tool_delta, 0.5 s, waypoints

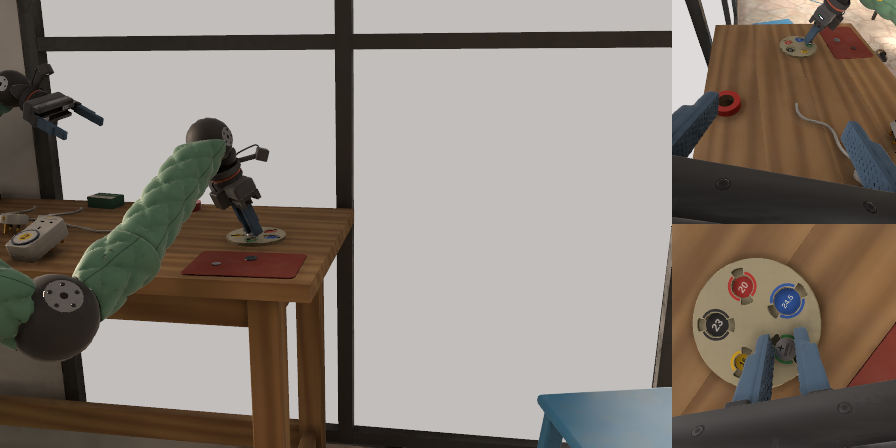R -175 374 1362, 33 91 27, 63 0 -78, 20. L -597 193 1603, 86 41 -31, -40 15 -91, 110. Camera 1207, 0 26 97, 100 1 0

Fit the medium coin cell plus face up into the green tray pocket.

R499499504500500500498 L501500500500500500500
